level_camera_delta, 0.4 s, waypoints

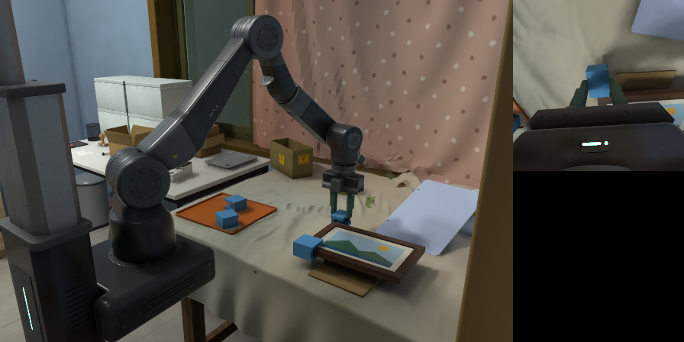R 241 495 1122, 0 100 0, 79 0 -61, 39. Base. Camera 572, -1 31 95, 100 2 0

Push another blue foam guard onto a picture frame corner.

R493500490500500500497 B500500500
